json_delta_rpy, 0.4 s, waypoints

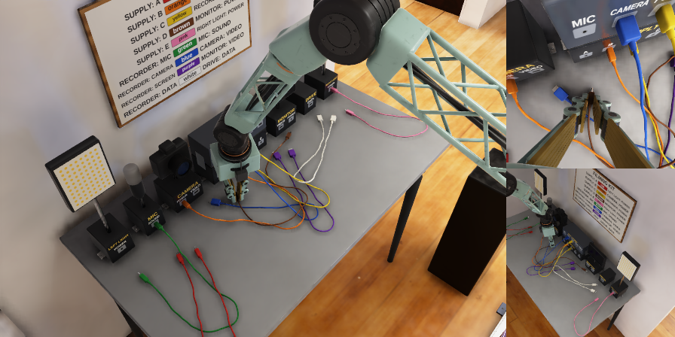R 934 122 30, 15 -8 -98, -44 -90 0, 12. Base. Camera 211 726 1168, 49 -46 -74, -72 -69 -4

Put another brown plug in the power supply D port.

{"arm": {"position": {"x": 1.5, "y": -7.4, "z": 114.2}, "rotation": {"roll": 0.7, "pitch": -0.2, "yaw": 0.8}, "grip": 0.00}, "base": {"forward": 0.0, "left": 0.1, "turn_left": 0.0}}
